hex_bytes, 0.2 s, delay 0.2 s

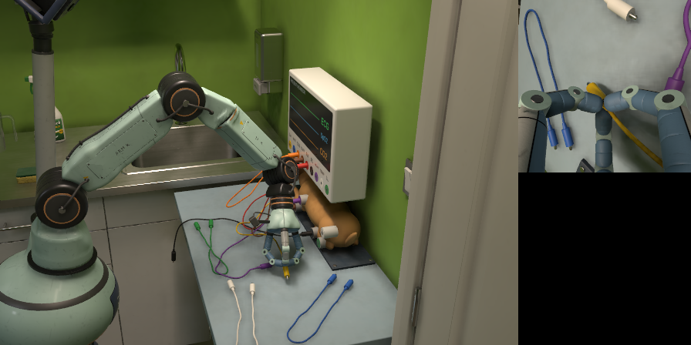R 61 855 1237, 3 79 -61, -4 61 79, 5, tips 0 -11 131, 9 3 131, -10 5 131. Camera 887, 0 43 90, 100 1 0

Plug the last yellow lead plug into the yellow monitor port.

8017FA7F7800800800FFF8008008008008008008107FC7F6
